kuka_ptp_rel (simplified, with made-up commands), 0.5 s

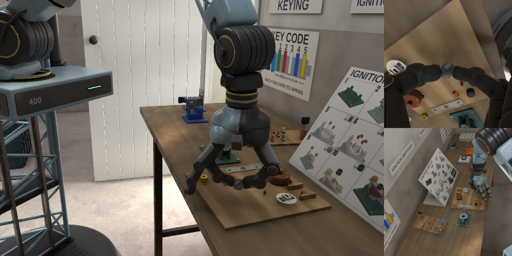R joints -23 41 -30 108 37 40 135, 699 13 48, 2 6 -100, -97 -24 -3, 15, tips 0 -22 157, 30 95 176, 0 16 160, -30 102 174. Torso joints 469. Camera 887 -555 376, -44 83 -33, 88 48 3

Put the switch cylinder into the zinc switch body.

PTP_REL {A1 -17.18, A2 4.17, A3 -13.09, A4 4.00, A5 -9.60, A6 -9.88, A7 11.56}
GRIP(0.2)
